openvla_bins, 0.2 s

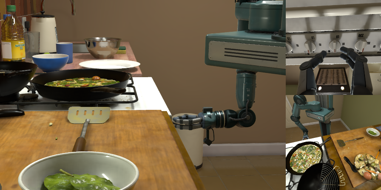R 118 89 1399, -100 4 -6, 7 23 -97, 31, tips 0 -23 122, 10 23 123, -10 22 123. Camera 1212, 1 -97 -22

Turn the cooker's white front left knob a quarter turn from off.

122 130 126 128 128 128 52 128 132 128 128 124 128 128 123 128
